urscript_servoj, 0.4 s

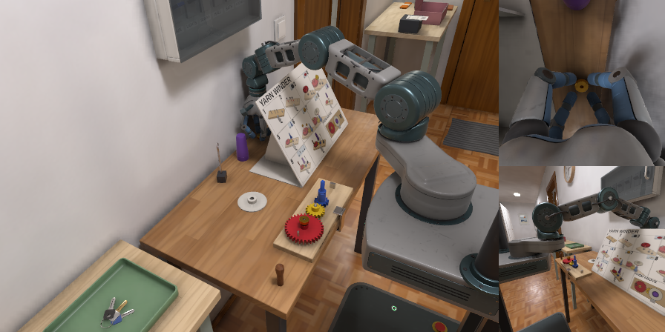R joints 48 -31 67 53 0 60 28, 671 -272 785, 0 0 -100, 71 -70 0, 35, tips 0 -27 157, 27 0 157, 0 27 157, -27 0 158. Torso joints 578. Base. Camera 56 713 1500, 45 -66 -60, -85 -52 -7
servoj([0.8311, -0.5395, 1.1705, 0.9244, -0.0038, 1.0478, 0.4894])
rq_move(199)
set_thumb([0.000, -0.027, 0.157])
set_index([0.027, 0.000, 0.157])
set_middle([0.000, 0.027, 0.157])
set_ring([-0.027, 0.000, 0.158])
set_torso([0.578])
set_base([0.000, 0.000, 0.0000])

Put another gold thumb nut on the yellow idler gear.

servoj([0.8266, -0.5341, 1.1883, 0.9210, -0.0030, 1.0318, 0.4882])
rq_move(222)
set_thumb([0.000, -0.020, 0.157])
set_index([0.021, 0.000, 0.157])
set_middle([0.000, 0.020, 0.157])
set_ring([-0.019, 0.000, 0.157])
set_base([0.000, 0.000, -0.0003])
